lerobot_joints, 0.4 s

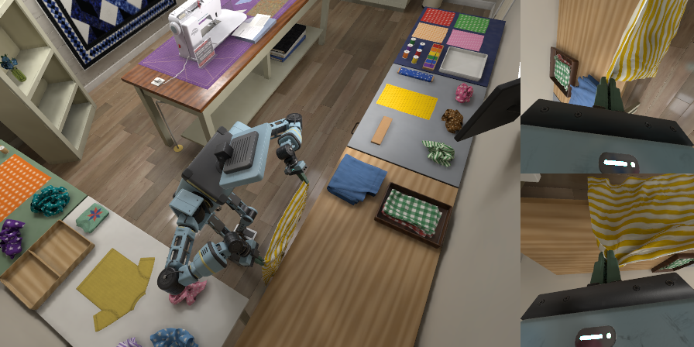R joints 121 74 -75 135 -104 80 -133, 470 -288 207, 54 11 -83, -25 97 -3, 3. L joints 105 62 -61 143 57 -86 -14, 471 213 207, 69 -16 -71, -72 -5 -69, 2. Torso joints 372. Base. Camera 767 -618 1576, -33 46 -82, 87 48 -8
{"right_j1.pos": 120.8, "right_j2.pos": 73.5, "right_j3.pos": -74.5, "right_j4.pos": 134.7, "right_j5.pos": -103.8, "right_j6.pos": 80.0, "right_j7.pos": -132.8, "right_grip.pos": 2, "left_j1.pos": 104.5, "left_j2.pos": 61.6, "left_j3.pos": -60.9, "left_j4.pos": 142.9, "left_j5.pos": 57.3, "left_j6.pos": -85.8, "left_j7.pos": -14.4, "left_grip.pos": 2, "t1.pos": 371.9, "forward.pos": 0.0, "left.pos": 0.0, "turn_left.pos": 0.0}

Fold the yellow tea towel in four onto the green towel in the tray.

{"right_j1.pos": 117.5, "right_j2.pos": 71.2, "right_j3.pos": -76.2, "right_j4.pos": 130.8, "right_j5.pos": -107.9, "right_j6.pos": 77.3, "right_j7.pos": -132.8, "right_grip.pos": 0, "left_j1.pos": 101.3, "left_j2.pos": 60.4, "left_j3.pos": -63.0, "left_j4.pos": 138.5, "left_j5.pos": 52.6, "left_j6.pos": -82.2, "left_j7.pos": -16.9, "left_grip.pos": 0, "t1.pos": 372.0, "forward.pos": 0.1, "left.pos": 0.0, "turn_left.pos": 0.0}
